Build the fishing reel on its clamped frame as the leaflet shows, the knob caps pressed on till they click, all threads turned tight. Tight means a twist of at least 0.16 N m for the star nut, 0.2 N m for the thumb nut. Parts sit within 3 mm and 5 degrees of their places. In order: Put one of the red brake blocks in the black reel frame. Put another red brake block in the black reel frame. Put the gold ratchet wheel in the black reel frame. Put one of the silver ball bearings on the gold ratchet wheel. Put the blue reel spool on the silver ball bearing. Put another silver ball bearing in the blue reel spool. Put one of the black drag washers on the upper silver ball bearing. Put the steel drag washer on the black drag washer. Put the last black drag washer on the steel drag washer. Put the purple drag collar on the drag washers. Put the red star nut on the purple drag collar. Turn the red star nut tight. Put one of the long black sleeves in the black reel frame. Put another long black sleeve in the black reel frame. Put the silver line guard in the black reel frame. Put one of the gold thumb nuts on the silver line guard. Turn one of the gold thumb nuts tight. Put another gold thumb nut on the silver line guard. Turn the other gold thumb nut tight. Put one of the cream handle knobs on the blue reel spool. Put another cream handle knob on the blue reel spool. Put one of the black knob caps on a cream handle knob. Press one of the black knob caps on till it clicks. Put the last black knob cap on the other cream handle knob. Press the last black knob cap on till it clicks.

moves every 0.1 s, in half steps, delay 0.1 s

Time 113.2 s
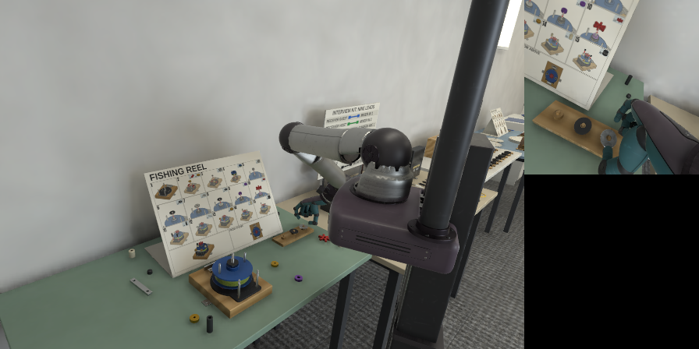C521 R553675571479596479430500572029t516516607i516577608m506544574r490540566l479539559e531573522

R502528498
R502518498
hold
hold
hold
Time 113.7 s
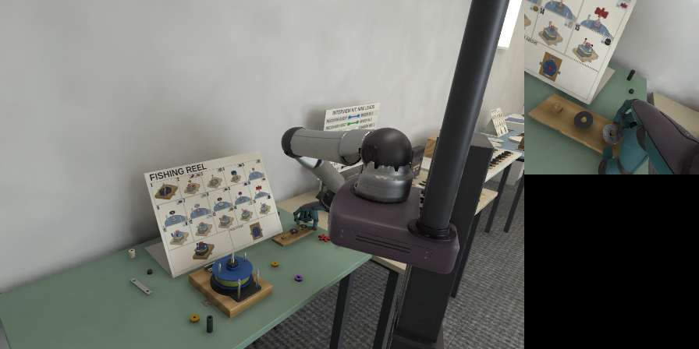C521 R553680571479596479430500572029t516516607i516577608m506544574r490540566l479539559e533576523

Rt501505500i501495500
hold
Ri500495500
Rt500503500i500495500
Ri501495500
Ri501495500
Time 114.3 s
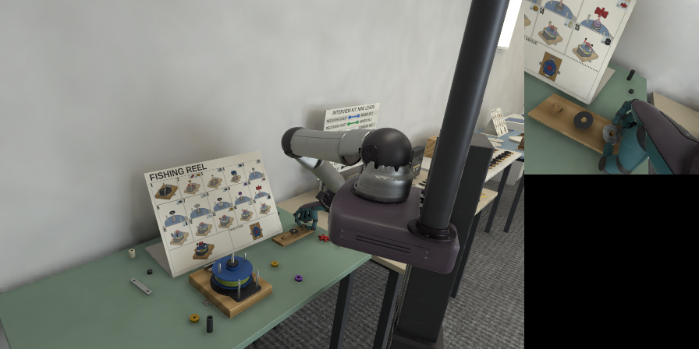C521 R553680571479596479430500572020t517522607i517570608m506544574r490540566l479539559e533575523

Rt500503500i500495500
Rt500501499i500498499
Rt500504498i500496498m500500497r500500498l500501498
Rt500506498i501494497r500500497l501500497
Rm500500497l501500497
